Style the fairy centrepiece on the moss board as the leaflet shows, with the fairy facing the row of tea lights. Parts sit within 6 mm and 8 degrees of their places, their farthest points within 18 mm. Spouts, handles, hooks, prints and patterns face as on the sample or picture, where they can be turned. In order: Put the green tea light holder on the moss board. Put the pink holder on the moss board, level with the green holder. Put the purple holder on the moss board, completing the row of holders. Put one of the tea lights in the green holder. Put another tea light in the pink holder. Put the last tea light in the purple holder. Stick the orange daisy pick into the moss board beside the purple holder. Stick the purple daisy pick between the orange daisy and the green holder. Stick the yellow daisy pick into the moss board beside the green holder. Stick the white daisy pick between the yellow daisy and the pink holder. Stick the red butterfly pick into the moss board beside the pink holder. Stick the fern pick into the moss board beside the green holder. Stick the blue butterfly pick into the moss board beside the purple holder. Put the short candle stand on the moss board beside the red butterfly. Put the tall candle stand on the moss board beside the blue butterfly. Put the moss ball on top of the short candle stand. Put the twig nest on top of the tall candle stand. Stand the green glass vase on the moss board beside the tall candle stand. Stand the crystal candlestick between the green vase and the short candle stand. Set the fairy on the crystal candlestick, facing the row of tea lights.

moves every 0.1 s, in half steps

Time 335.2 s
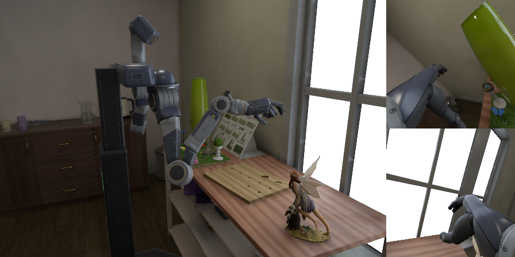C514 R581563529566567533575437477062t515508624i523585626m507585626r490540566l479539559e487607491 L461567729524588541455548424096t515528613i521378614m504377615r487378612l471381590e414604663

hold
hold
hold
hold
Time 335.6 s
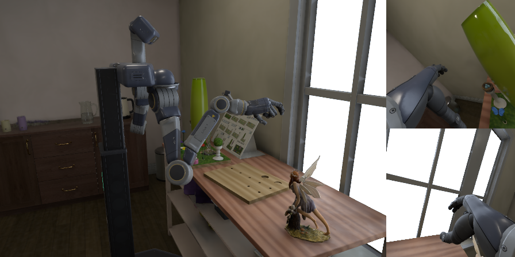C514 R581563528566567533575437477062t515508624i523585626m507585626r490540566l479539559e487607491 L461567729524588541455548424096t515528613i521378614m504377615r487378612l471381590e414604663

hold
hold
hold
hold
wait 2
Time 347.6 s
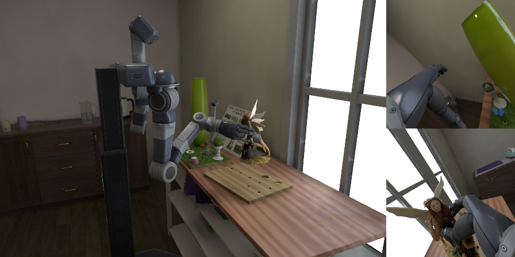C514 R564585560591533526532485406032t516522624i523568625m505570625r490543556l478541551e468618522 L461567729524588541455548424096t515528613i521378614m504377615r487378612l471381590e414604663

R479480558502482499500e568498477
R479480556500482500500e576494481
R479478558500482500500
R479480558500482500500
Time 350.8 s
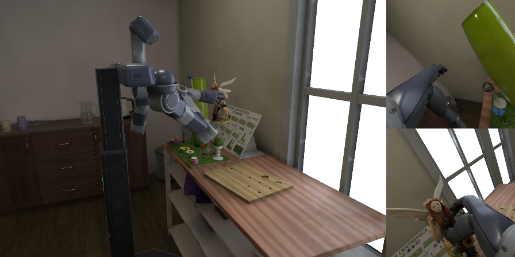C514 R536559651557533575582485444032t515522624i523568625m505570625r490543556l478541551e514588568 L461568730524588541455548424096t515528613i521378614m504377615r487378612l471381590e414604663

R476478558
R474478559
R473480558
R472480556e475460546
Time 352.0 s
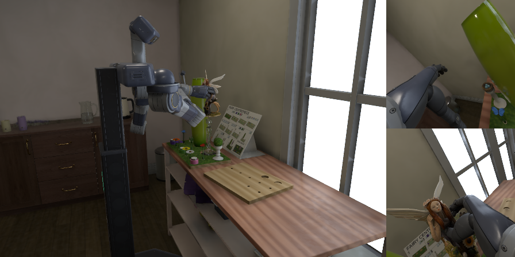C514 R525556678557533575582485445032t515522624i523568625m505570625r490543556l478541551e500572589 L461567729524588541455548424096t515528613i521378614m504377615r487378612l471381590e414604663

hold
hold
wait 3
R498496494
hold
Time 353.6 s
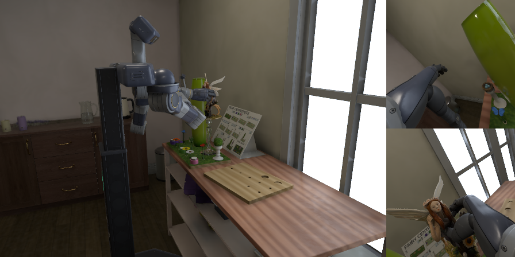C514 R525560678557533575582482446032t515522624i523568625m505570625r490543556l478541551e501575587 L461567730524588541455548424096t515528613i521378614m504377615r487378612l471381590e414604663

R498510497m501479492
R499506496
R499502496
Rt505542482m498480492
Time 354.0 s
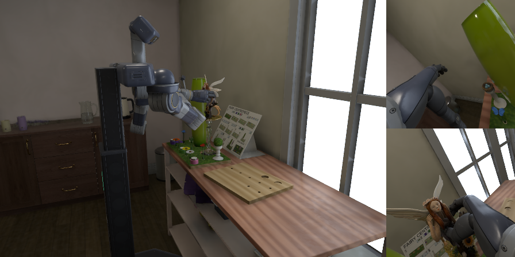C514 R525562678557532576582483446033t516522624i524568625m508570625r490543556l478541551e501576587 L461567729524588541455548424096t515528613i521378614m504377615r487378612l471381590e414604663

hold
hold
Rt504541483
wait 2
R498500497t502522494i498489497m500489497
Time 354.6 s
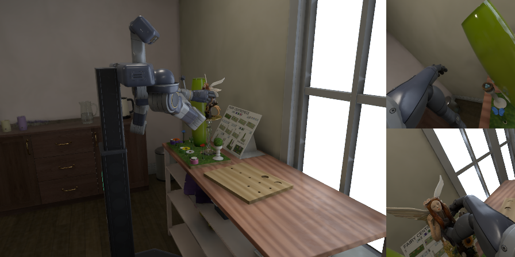C514 R525562678557532576582482446032t516522624i524568625m507570625r490543556l478541551e501576587 L461567729524588541455548424096t515528613i521378614m504377615r487378612l471381590e414604663

Rt500501500i500499500m500499500
Rt500499500i500502500m500501500
Rt500499500m500502500
hold
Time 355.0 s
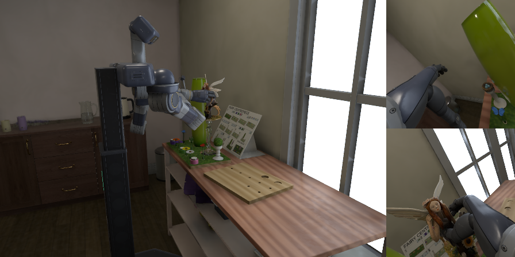C514 R525562678557532576582482446037t516519624i524571625m507572626r490543556l478541551e500576587 L461567729524588541455548424096t515528613i521378614m504377615r487378612l471381590e414604663

hold
Rt500507499i500498500m499497499r501497510l501498508
Rt500514498i499495499m499493498r500497508l501498506
Rt501521495i499491498m499490497r500499504l501499503
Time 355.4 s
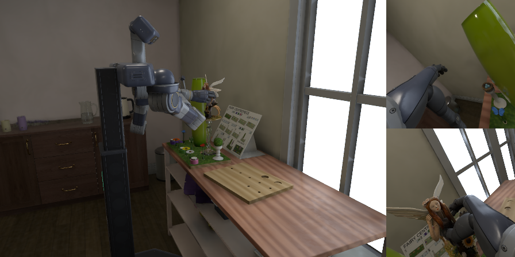C514 R525562678557532576582482446036t516521624i524571625m506572625r490540562l479539556e500576587 L461567729524588541455548424096t515528613i521378614m504377615r487378612l471381590e414604663

Rt500510498i499496499m500495499r500501497
R499496496t500498500i500501500m501501500r500501495l500500497
Rt500496500i500502500m501502500r500501496
Rt501495500i500503500m500504500r500500498l500500498
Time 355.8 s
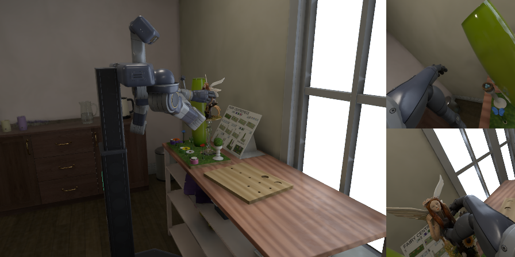C514 R525562678557533575582482446038t515520624i524572625m507573625r490541559l478540554e500576586 L461567730524588541455548424096t515528613i521378614m504377615r487378612l471381590e414604663

Rt501495500i500504500m500504500r500501499l500501499
Rt500492500i500509500m500509500r500500502l500501501
Rt500491500i500511500m500510500l500500503
Rt499493500i500509500r500497504
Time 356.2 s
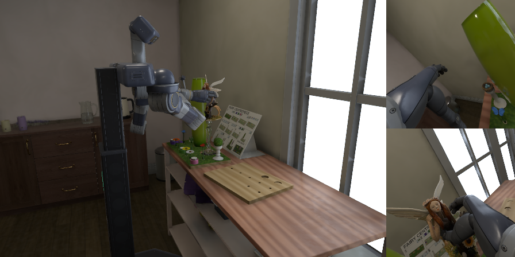C514 R525562678557532576582483446054t515512624i524580625m507581625r490542560l478540554e501576586 L461567729524588541455548424096t515528613i521378614m504377615r487378612l471381590e414604663

Ri500505500r500498504l500500503
hold
R497496492r500500502
R488492481r500500502l501500501
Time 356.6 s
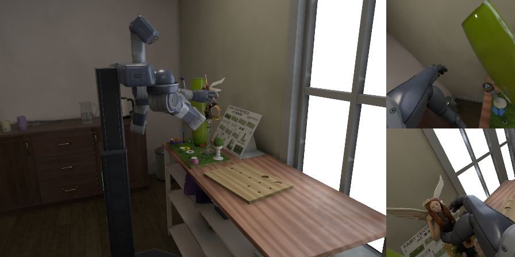C514 R525561678557532576582483446062t515508624i524585625m506585625r490540563l478540557e501576586 L461567730524588541455548424096t515528613i521378614m504377615r487378612l471381590e414604663

R477486470
R468482457l500500501
R460478447r500501501
R457476442r500501501l500499501
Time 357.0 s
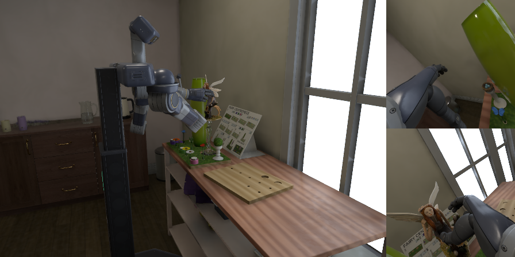C514 R519558669557532576582483446062t515508624i524585625m506585625r490540565l478540558e501579584 L461567729524588541455548424096t515528613i521378614m504377615r487378612l471381590e414604663

R460476447e485522494
R469482458e475526496
R477486470l501500501e476520498
R486490481e482512499
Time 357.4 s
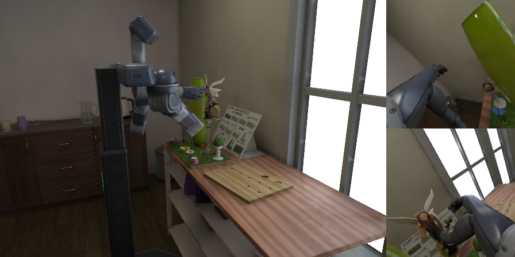C514 R512554660557532576582483446062t515508624i524585625m506585625r490540566l479539559e498584583 L460567729524588541455548424096t515528613i521378614m504377615r487378612l471381590e414604663

R494496489e487508500
R496498495
hold
hold
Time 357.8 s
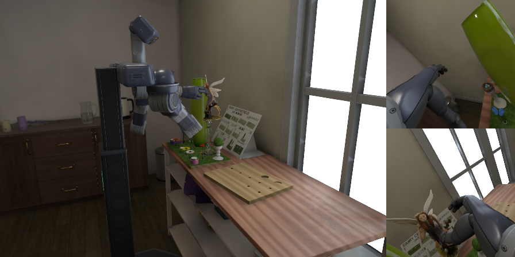C514 R511553659557532576582483446062t515508624i524585625m506585625r490540566l479539560e496585583 L461567729524588541455548424096t515528613i521378614m504377615r487378612l471381590e414604663

hold
hold
hold
hold
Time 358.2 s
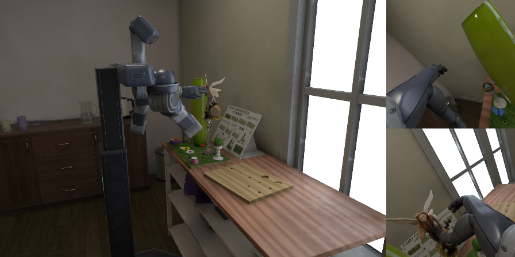C514 R511553659557532576582482446062t515508624i524585625m506585625r490540566l479539560e496585583 L461567729524588541455548424096t515528613i521378614m504377615r487378612l471381590e414604663

hold
hold
hold
hold
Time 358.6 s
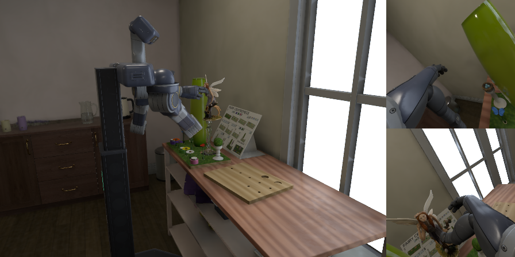C514 R511553659557532576582482446062t515508624i524585625m506585625r490540566l479539560e496585583 L461567729524588541455548424096t515528613i521378614m504377615r487378612l471381590e414604663

done
